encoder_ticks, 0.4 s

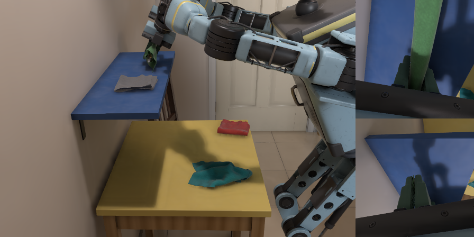R joints 118 41 -67 83 -94 82 -54, 642 -214 393, 45 33 -83, -88 -2 -48, 4. L joints 129 0 -87 62 80 -80 -26, 640 -60 363, 47 -13 -87, -88 -4 -47, 17. Torso joints 427. Base. Camera 435 1187 715, 8 -90 -44, -100 -6 -5
3392,2513,1290,2995,982,2982,1435,4,3514,2053,1063,2758,2954,1142,1752,17,427,0,0,2048

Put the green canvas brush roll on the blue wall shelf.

3364,2544,1298,3044,980,2949,1445,4,3515,2061,1049,2804,2936,1135,1787,15,428,0,0,2048
